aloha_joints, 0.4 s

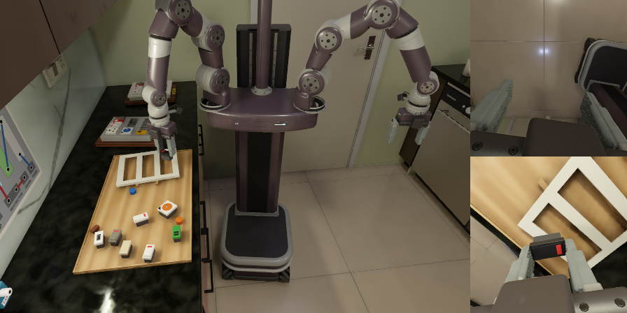R joints 42 3 35 124 3 19 -22, 250 -353 114, 1 2 -100, -38 -93 -2, 44. L joints 70 13 33 99 0 36 -70, 180 526 137, 0 0 -100, 0 -100 0, 94. Torso joints 758. Base. Camera 1131 -27 770, -79 -6 -61, -6 100 -2
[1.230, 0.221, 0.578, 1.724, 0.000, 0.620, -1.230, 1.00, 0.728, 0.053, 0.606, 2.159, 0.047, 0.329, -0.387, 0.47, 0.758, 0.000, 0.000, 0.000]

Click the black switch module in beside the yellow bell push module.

[1.229, 0.221, 0.578, 1.725, -0.001, 0.619, -1.229, 1.00, 1.134, 0.054, 0.607, 2.166, -0.003, 0.323, -0.905, 0.36, 0.758, 0.000, 0.000, 0.000]
